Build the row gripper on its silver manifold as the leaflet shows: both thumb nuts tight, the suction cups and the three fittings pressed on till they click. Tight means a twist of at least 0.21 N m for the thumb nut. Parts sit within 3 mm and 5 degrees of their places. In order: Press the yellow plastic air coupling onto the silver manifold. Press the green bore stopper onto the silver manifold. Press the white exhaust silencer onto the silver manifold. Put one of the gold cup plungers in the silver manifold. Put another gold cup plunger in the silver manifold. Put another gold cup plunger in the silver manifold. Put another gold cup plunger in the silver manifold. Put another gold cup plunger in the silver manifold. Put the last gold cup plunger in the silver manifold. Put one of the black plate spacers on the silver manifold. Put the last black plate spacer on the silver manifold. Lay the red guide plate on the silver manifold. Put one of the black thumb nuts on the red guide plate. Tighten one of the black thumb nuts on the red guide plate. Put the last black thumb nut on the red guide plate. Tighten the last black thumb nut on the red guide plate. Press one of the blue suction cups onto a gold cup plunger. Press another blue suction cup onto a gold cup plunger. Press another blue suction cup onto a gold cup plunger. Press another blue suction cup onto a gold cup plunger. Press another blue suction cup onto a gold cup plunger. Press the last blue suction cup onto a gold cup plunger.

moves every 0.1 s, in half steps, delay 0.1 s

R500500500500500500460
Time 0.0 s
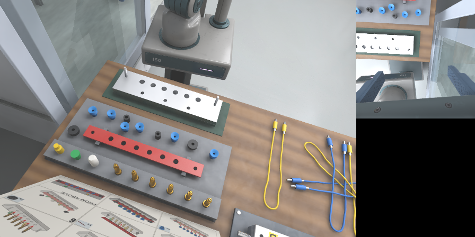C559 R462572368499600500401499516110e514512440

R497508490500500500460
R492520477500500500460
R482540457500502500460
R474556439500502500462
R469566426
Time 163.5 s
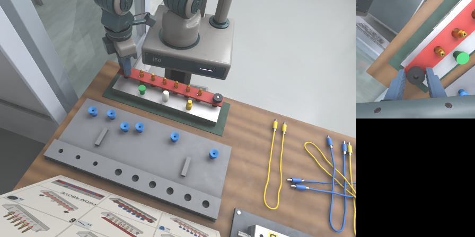C559 R471632372500600500552500415028e505513425

hold
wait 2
R500500500500544500500
R500500500500586500500
R500500500500604500500
R500500500500606500500
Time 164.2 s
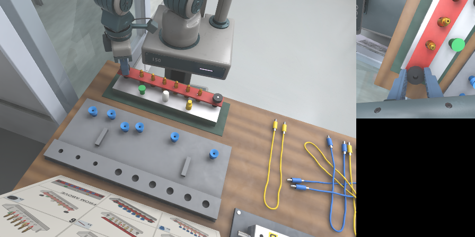C559 R471632372500600500515500401028e505513425

R500500500500606500500
R500500500500606500500
R500500500500606500500
R500500500500606500500
R500500500500606500500
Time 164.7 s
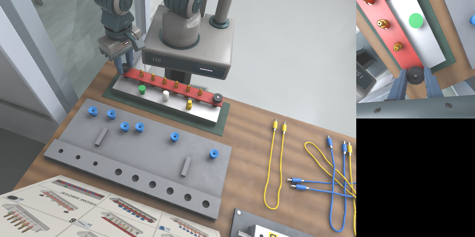C559 R471633372500600500427500432028e506513425

R500500500500606500500
R500500500500606500500
R500500500500606500500
R500500500500606500500
R500500500500606500500
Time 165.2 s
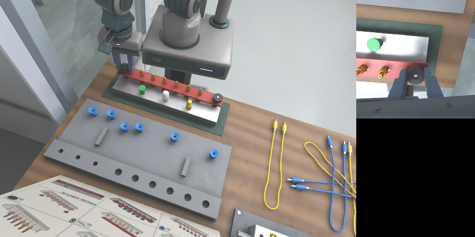C559 R471633372500600500402500522028e506513425

R497500499500606500500
R497500499500606500500
R497500499500606500500
R498500501500606500500
R498500501500606500500
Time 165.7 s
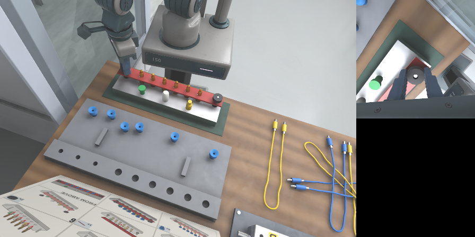C559 R471633372500600499463500593028e506513425

R498500501502606499500
R498500501502606499500
R498500501500606500500
R498502501500606500500
R498502501502606499500
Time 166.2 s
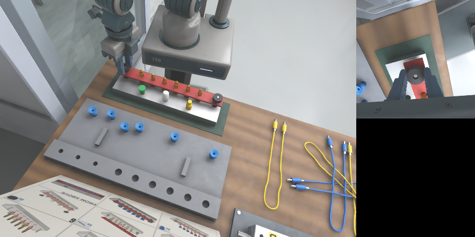C559 R471633372500600499556501583028e506513425

R498502501502606499500
R498502501500606500500
R498502501500606500500
R498502501500600500500
R498502501500570500500
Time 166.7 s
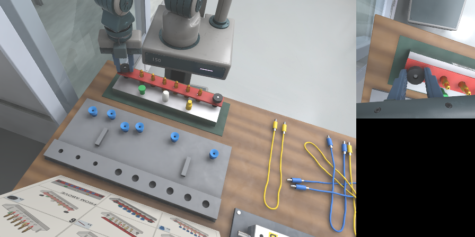C559 R471633372500600500600500501028e506513425

R498500501500534500510
R498500501500512500509
hold
hold
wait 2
R500500500500454500500
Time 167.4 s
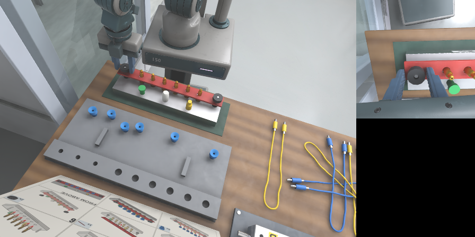C559 R471633372499600500597500477037e506513425

R500500500500406500500
R500500500500386500500
R500500500500386500500
R500500500500386500500
R500500500500386500500
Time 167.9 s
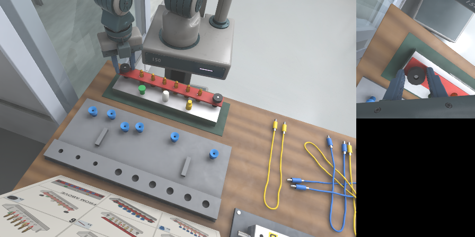C559 R471633372500600500587501549037e506513425

R500500500500386500500
R500500500500386500500
R500500500500386500500
R500500500500386500500
R500500500500386500500
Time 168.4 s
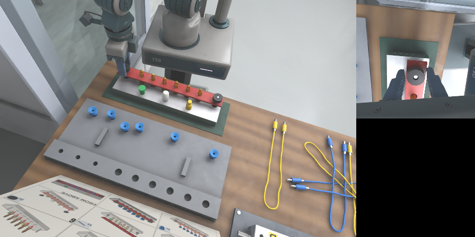C559 R471633372500600500501500600037e506513425

R500500500500386500500
R500500500500386500500
R500500500500386500500
R500500500500386500500
R500500500500386500500
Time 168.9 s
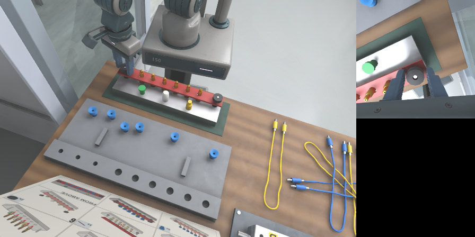C559 R471633372500600500414500551037e506513425

R500500500500386500500
R500500500500386500500
R500500500500386500500
R500500500498386501500
R500500500498386501500
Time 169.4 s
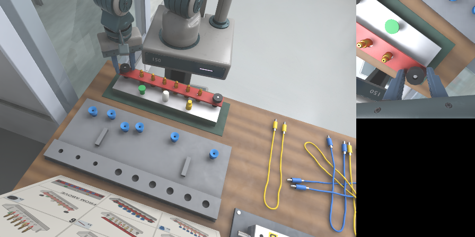C559 R471633372500600500413500451037e506513425

R501500502500386500500
R500500500500386500500
R500500500500386500500
R500500500500386500500
R500500500500392500500
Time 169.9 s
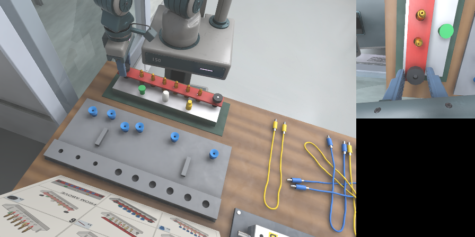C559 R471633372500600500498500400037e506513425

R500500500500426500500
R500500500500464500500
hold
hold
hold
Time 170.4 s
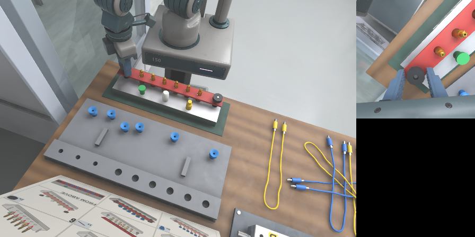C559 R471633372500600500552500415037e505513425

R500500500498500501478
hold
R500498500500500500500
hold
hold
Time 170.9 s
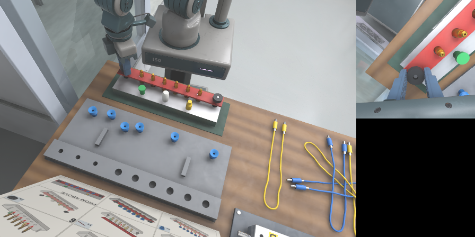C559 R471633372500600500552500415028e506513425

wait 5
R498496501500546500500
R498498501500594500500
R500498500500614500500
R500498500500614500500
R500498500500614500500
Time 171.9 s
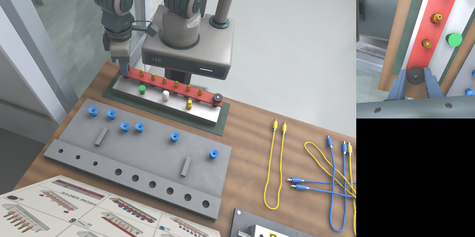C559 R471633372500600500501500400028e506513425

R500498500500614500500
R500498500500614500500
R500498500500614500500
R500498500500614500500
R500498500500614500500
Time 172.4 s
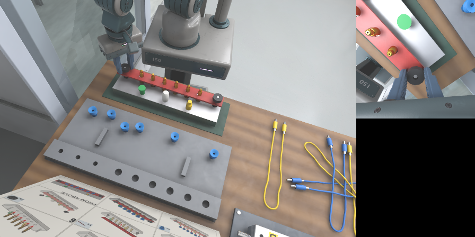C559 R471633372499600500414499449028e506513425

R500498500500614500500
R500498500500614500500
R500498500500614500500
R497498499500614500500
R497498499500614500500
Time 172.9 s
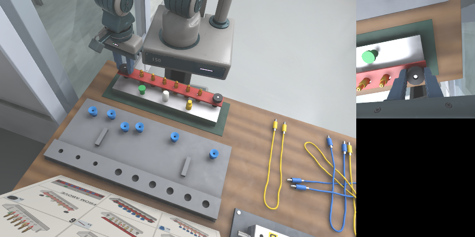C559 R471633372499600500412500548028e506513425

R497498499500614500500
R498498501500614500500
R498498501500616500500
R498498501500616500500
R498498501500614500500
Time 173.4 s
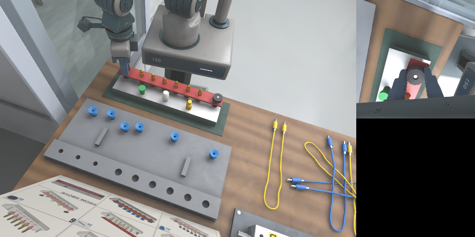C559 R471633372500600500498500600028e506513425

R498498501500614500500
R498498501500614500500
R498498501500614500500
R498498501500614500500
R498498501500614500500
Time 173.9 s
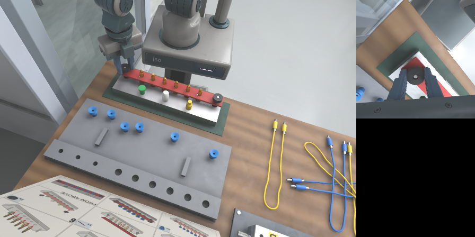C559 R471633372500600500586500552028e506513424

R498498501500608500500
R498498501500574500500
R498498501500536500510
R498498501500512500509
hold
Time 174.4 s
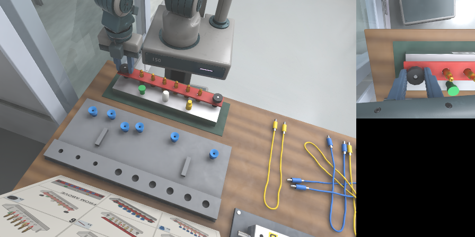C559 R471633372499600500598500478033e507513424

hold
hold
hold
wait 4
R501502502500454500500
R500502500500408500500
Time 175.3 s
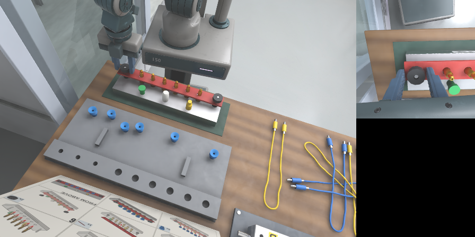C559 R471633372499600500598500480037e507513424

R500500500500388500500
R502498499500386500500
R500500500500386500500
R500500500500386500500
R500500500500386500500
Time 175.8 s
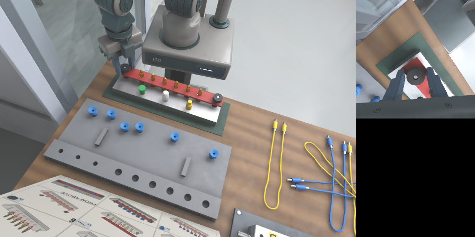C559 R471633372500600500568501573037e506513424

R500500500500386500500
R500500500500386500500
R500500500500384500500
R500500500500386500500
R500500500500386500500
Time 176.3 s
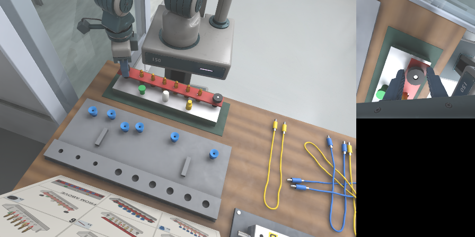C559 R471633372500600500470500595037e506513425

R500500500500386500500
R500500500500386500500
R498500501500386500500
R500500500500386500500
R500500500500386500500
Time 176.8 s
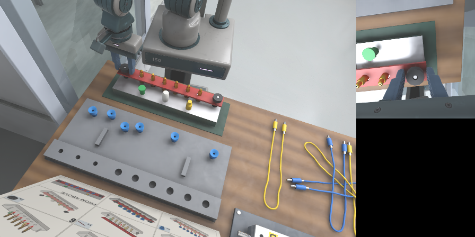C559 R471633372500600500402500522037e506513424

R500498500500386500500
R500500500500386500500
R500500500500386500500
R500500500498386501500
R500500500498386501500
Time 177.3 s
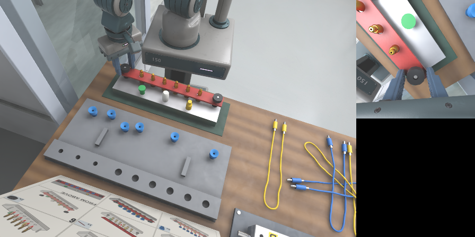C559 R471633372500600500432500427037e506513424

R500500500500386500500
R500500500500386500500
R500500500500386500500
R501500502500392500500
R500500500500426500500
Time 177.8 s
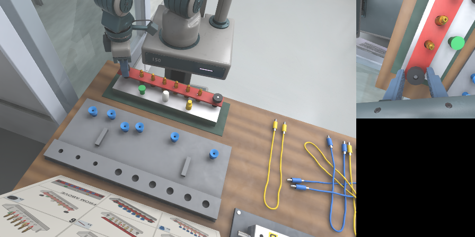C559 R471633372500600500529500404037e506513425

R500500500500464500500
hold
hold
hold
R500500500500500500478
hold
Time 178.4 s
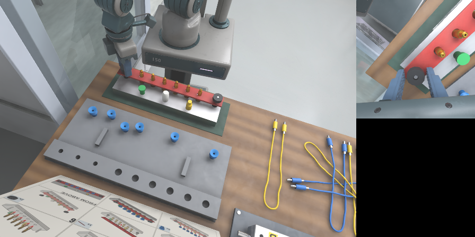C559 R471633372500600500552500415037e505513425

hold
hold
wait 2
R500500500500546500500
R500500500500594500500
R498500501500614500500
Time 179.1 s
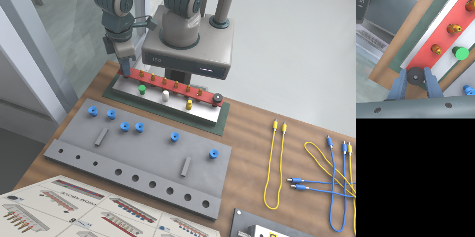C559 R471633372500600500532500405028e505513425

R498500501500614500500
R498500501500614500500
R498500501500614500500
R500500500500614500500
R500500500500614500500
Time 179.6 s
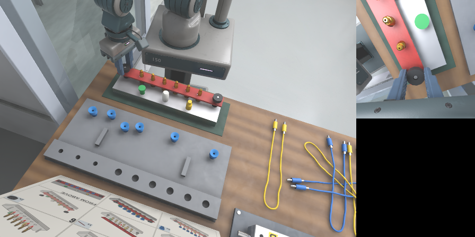C559 R471633372500600500434500425028e506513425

R500500500500614500500
R500500500500614500500
R498500501500614500500
R498500501500614500500
R500500500500614500500
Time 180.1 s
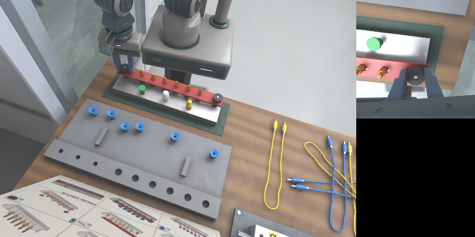C559 R471633372500600499402500519028e506513425

R500500500500614500500
R500500500500614500500
R500500500500614500500
R500500500500614500500
R500500500500614500500
